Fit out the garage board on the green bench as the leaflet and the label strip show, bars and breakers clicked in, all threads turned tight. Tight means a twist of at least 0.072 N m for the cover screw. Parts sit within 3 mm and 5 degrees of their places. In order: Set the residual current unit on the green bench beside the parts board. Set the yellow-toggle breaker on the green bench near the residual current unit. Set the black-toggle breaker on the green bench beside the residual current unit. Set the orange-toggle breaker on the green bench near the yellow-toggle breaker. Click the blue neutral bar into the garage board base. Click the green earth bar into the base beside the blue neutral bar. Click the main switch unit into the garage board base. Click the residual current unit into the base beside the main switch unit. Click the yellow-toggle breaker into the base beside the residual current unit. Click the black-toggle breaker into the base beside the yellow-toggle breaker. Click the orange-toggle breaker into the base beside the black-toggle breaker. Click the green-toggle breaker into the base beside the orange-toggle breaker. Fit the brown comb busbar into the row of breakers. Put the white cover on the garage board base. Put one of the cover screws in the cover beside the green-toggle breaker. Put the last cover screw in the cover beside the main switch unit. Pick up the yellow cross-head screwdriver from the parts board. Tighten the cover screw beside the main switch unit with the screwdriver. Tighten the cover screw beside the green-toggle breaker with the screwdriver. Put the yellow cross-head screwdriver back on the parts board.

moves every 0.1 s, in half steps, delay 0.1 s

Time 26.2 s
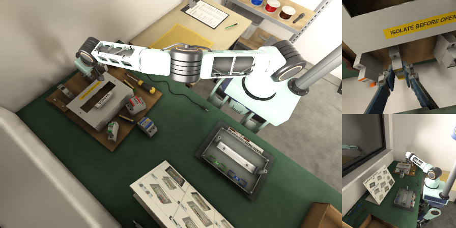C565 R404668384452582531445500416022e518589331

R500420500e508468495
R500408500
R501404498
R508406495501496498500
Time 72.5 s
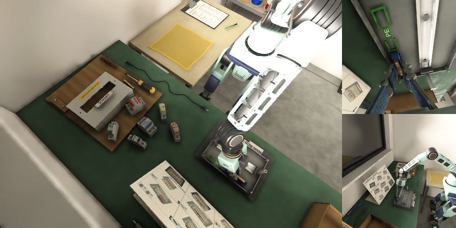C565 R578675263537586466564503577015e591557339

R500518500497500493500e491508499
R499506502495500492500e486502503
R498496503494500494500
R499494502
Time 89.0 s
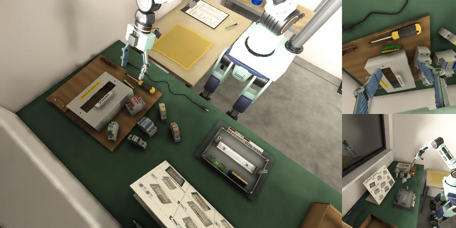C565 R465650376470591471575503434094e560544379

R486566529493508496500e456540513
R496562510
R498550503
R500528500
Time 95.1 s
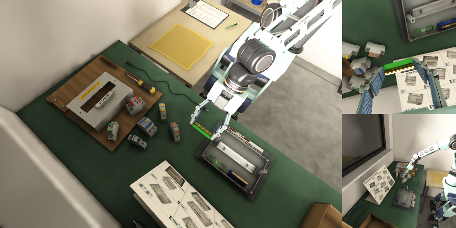C565 R544637295473589465577498437079e623527363

R586540420501498498500
R575550429503498499500
R562558442503500499500
R543566461
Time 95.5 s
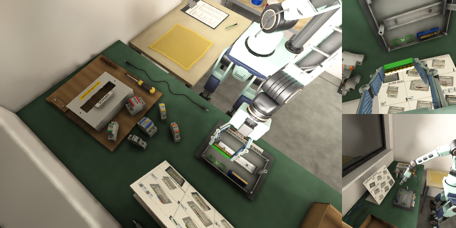C565 R561648280473590467577500437079e633535353

R523572479500500500500e503534462
R509574494
R503574499
R500564500
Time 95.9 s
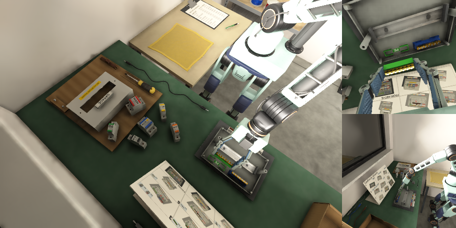C565 R565664277473590467577500437079e631542345

R499550502
R500528500
hold
hold
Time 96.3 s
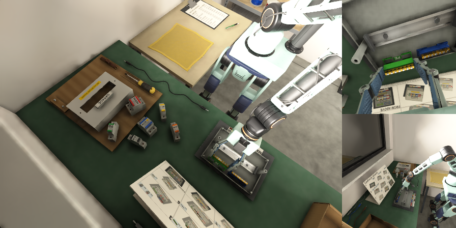C565 R565671277473590467577499437079e627544342

hold
R497512501502500501500
R496524500
R497526498502500501500
R498516499
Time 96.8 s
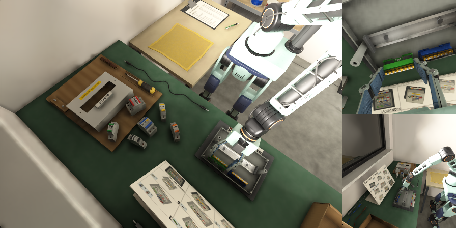C565 R564675277473591468577501437079e626547340

R502512501
R500512500
hold
R500502500
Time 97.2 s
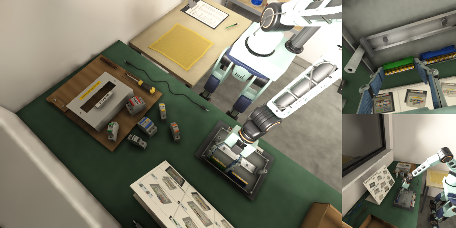C565 R564677277473591468577501437079e624548340

hold
hold
R498510499
R498516499503500499500
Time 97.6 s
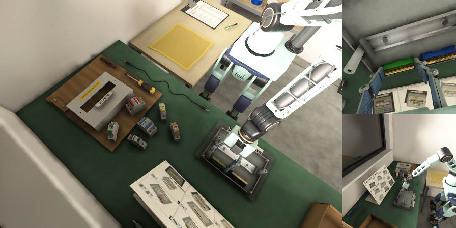C565 R564677276473591467577500437079e623547340

R497524498
R497530498503500499500
R495536497504500498500
R494542494
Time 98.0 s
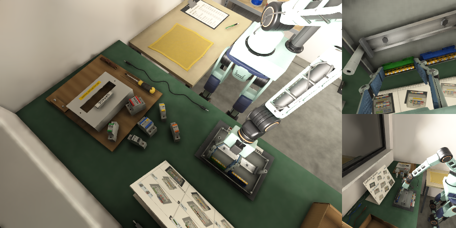C565 R564678276473591467577500437079e623548339

hold
hold
R495528497
R497516498503500499500
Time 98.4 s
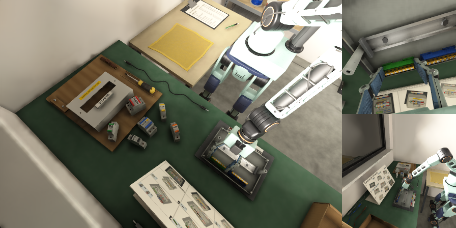C565 R564678276474591468577500437079e623548339

R498504499502500501500
R499494502
R499492502
R499492502501500503500
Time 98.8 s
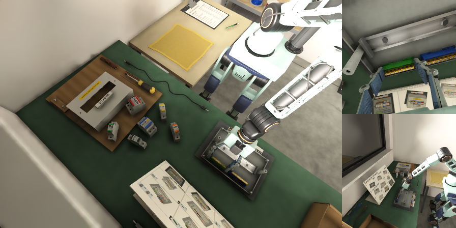C565 R564678276474591468577500437078e623547340

hold
hold
R499496502501500503510
R500498500
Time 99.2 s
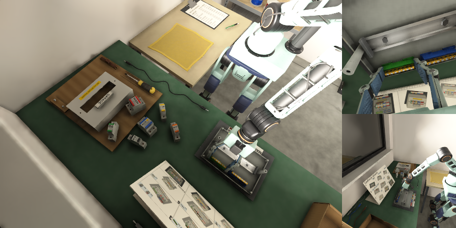C565 R564677276473591467577500437079e623547340

R502508501
hold
hold
hold
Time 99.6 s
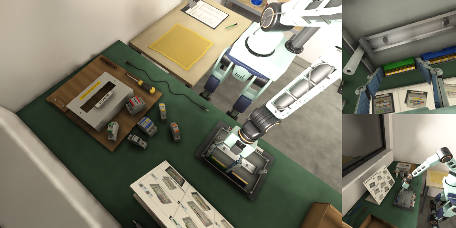C565 R564678277472591468577501437089e624548340

hold
R500500500500500500460
R500498500500500500460
R500498500500500500460
R500500500500500500460
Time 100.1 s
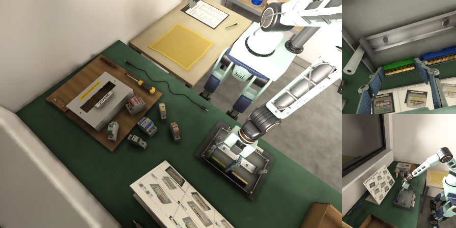C565 R564678276472591468577501437080e624548340

R500500500500500500490e506504499
R500500500500500500490e506504499
R500500500500500500490e503502499
hold
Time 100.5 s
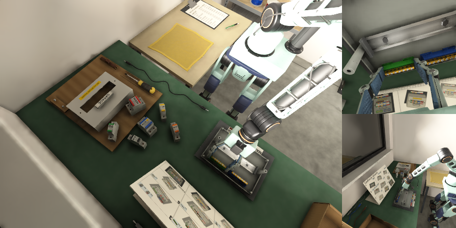C565 R564678277472591468577501437079e625548339

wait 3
R500492500
R500484500
R500482500
R500484500
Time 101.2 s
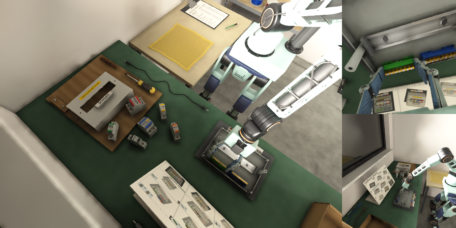C565 R564675277473591468577501437079e626547340

R500490500
hold
hold
hold
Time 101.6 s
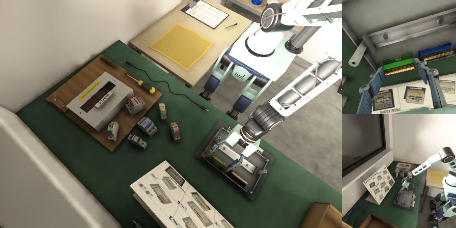C565 R564674277473591468577501437079e627546341

R500508500
R498516499502502501500
R498516499
R501512498
R500510500
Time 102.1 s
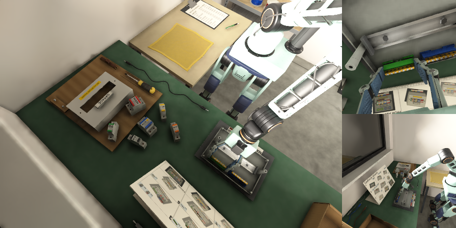C565 R564677276472591469577502436079e627549339

R500510500
R500510500
hold
hold
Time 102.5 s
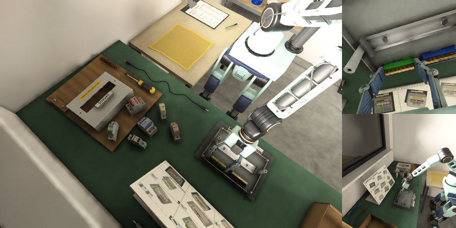C565 R564678276472591468577501436079e625548339

hold
hold
R498512499503500499500
R497520498
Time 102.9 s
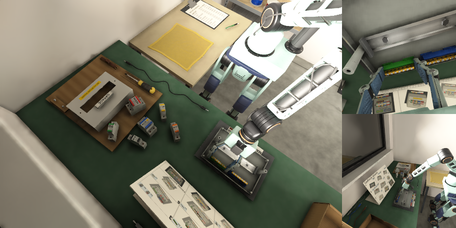C565 R564678276472591468577502436079e626549339

R496528495504502498500
R496536495
R494542494504502498500
R493548493507502497500
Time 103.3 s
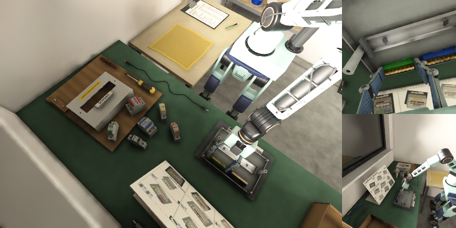C565 R564678276473591468577501437079e625550338

R493550493
R493548493
R497508493500500500500
hold
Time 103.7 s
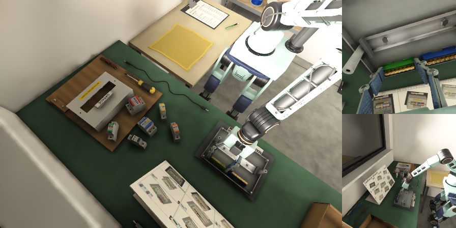C565 R564678276474592469577500437079e625549339

hold
R495508492
hold
R497506493
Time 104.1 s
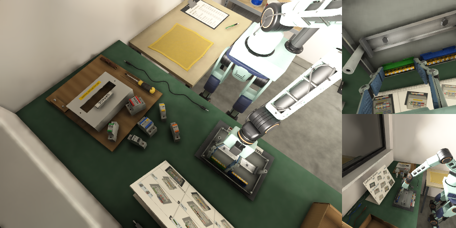C565 R564678276474592469577500437079e625549339

hold
R498504496
R499502497
hold
R499500497
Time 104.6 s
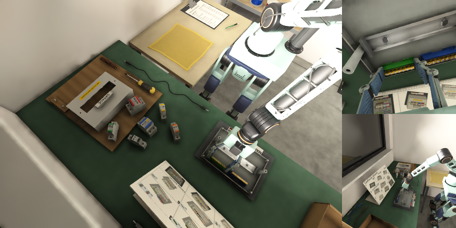C565 R564678276474592469577500437079e625549339

R499498497
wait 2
R498500499500500500510
R499502502
hold
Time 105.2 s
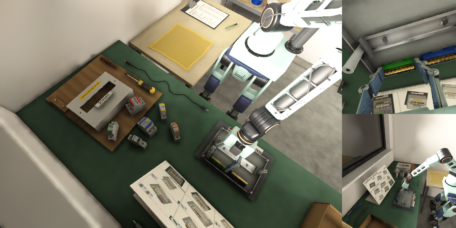C565 R564678276474592469577500437089e624549339

hold
hold
R500476500
R500448500
R500422500
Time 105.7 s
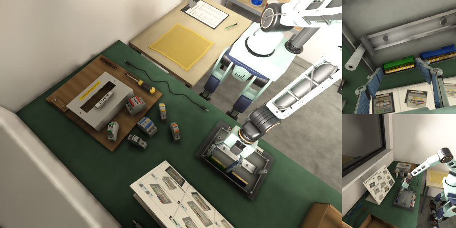C565 R564673276474591469577500437089e627546341

R499412502
R494406501500502500500e539470532
R485410502498508499500
R459424505492520495500
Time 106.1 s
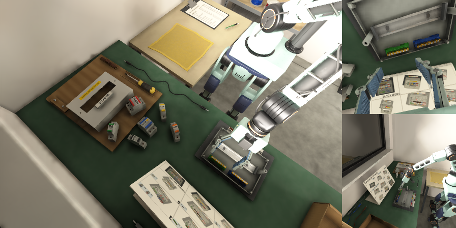C565 R563655277474591469577500436089e633541347

R430440510485532490500
R405458516480542487500
R393468520477546483469
R386474527477550483500e442502494
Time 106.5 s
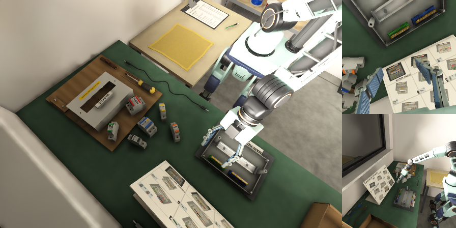C565 R547643279473590465557486419089e628537350

R384478533478552486500e449510491
R384486541481552488500e449514487
R384492550483552489500e449518484
R385496558485554490500
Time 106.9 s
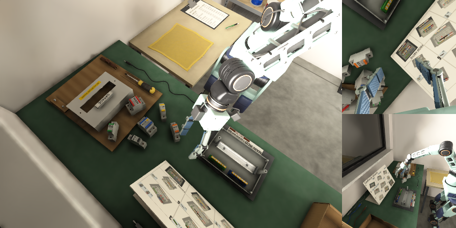C565 R519639289468587463516466407086e613539347

R389500567486554489500
R395502573490554489500
R402506580495554490500e456538477
R415510579504554490500e463554465
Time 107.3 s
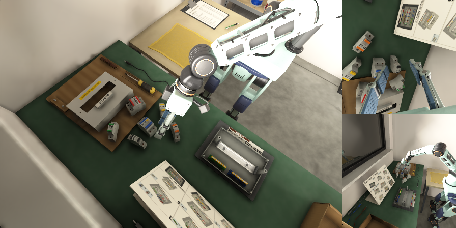C565 R496640305462588471475460412058e602546344

R426514576514554490500e463570458
R439518570525548490500e463584453
R452520564534544491500
R460520560539542494500
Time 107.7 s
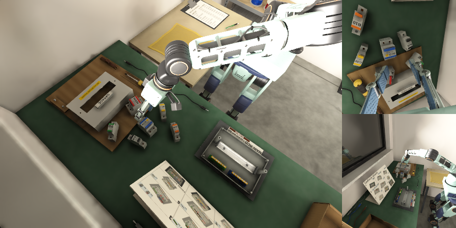C565 R482643320464593500441477422058e593563334

R463520559540542497500
R465522556538540500500
R469524549532534501500
R480532532522522502500
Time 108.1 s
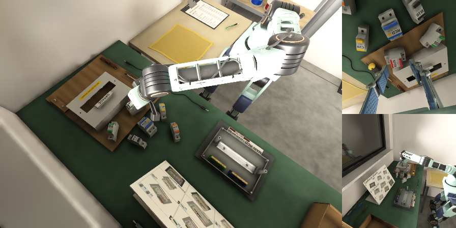C565 R474648332470589536421498439058e579582332

R490538515511510502500
R498526503
hold
hold
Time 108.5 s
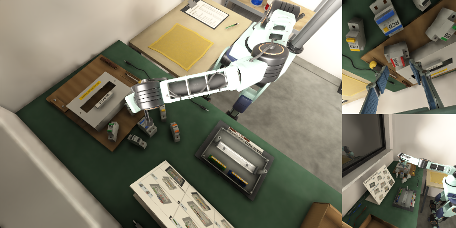C565 R473653334471586541418500443058e576588333

hold
R497520508
R492540516
R488552523
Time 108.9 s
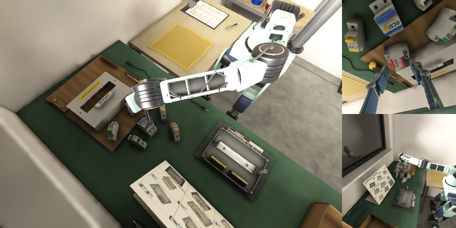C565 R473657336471587541418500443058e576589333

R485550524e490528501
R487540520
R489530514
R494516506
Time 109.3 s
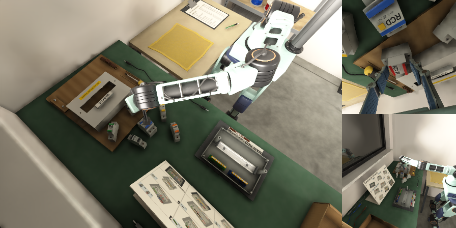C565 R470666340471587541418500443058e574594333

R499506502
hold
hold
hold
R500500500500502500460
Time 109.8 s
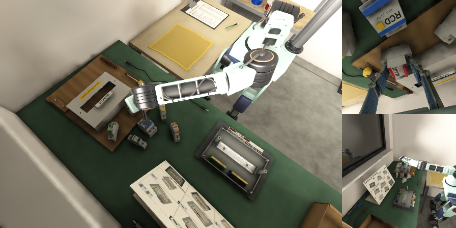C565 R469667340471587541418500443058e574594333

R500500500500502500460
R499500502500500500460
R500500500500500500460
R500500500500500500490
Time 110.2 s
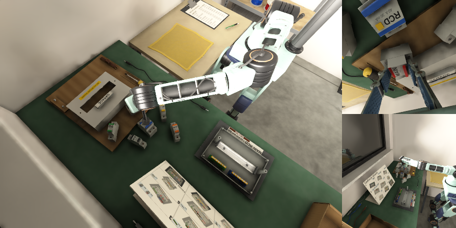C565 R469667340472587541418500443043e573594333

R500500500500500500490
R500500500500500500490
hold
hold
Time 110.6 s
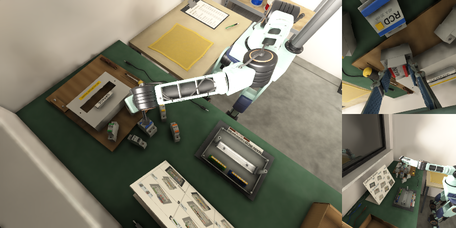C565 R469667340472587541418500443043e573594333

hold
R500474500
R500448500
R500420500
R500408500
R503400499500498500500e503456507
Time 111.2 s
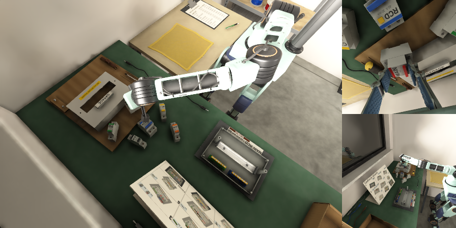C565 R469658340472587541418500443043e574589334

R507404497498494499500
R522422488490482496500
R538440477484468492500
R554458470481456493500
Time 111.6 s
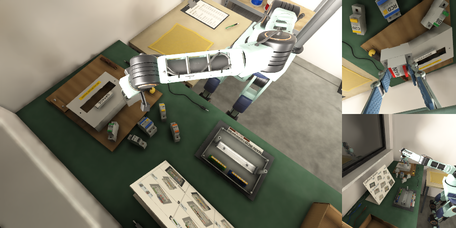C565 R472637338470589534424499435043e581572335

R558472468480452494500
R561480467479450496500e574412521
R559480466479448499500
R562480466482448503500
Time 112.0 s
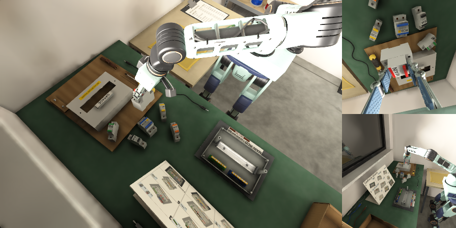C565 R485631332465593507452488413043e598552339

R563478464485446505500
R566480463490446505500
R566482463493444507500
R568484463498444511500e540444561
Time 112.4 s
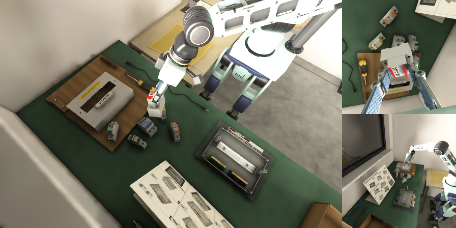C565 R498627324463591483490478403043e608535353

R567484464502448511500
R560488469505456508500
R547492475506466506500
R528496485505478503500
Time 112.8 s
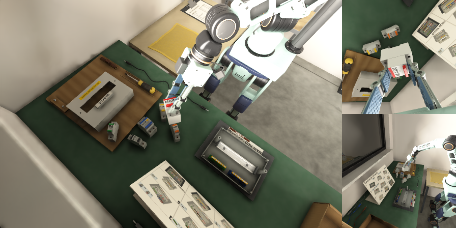C565 R512624317464589471527480406043e614527363

R518496490503486502500
R517496492502488501500
R524496489502484504500
R539496480507472507500
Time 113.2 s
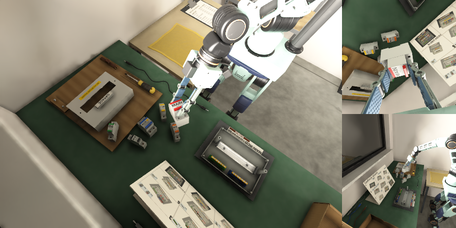C565 R517623314466589469539483409043e616526366

R552496474509462508500
R564496467511454509500e522486526
R570496464511450512500
R574500462513448513500
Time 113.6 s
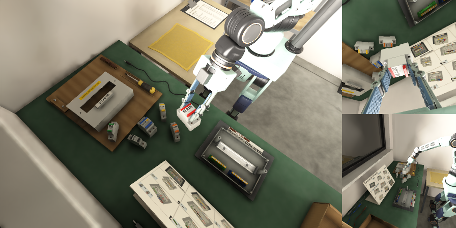C565 R527623309469589466561492421043e619523370

R574502462511446512500
R574504462511444512500
R574506462511446512500
R574508462511446509500
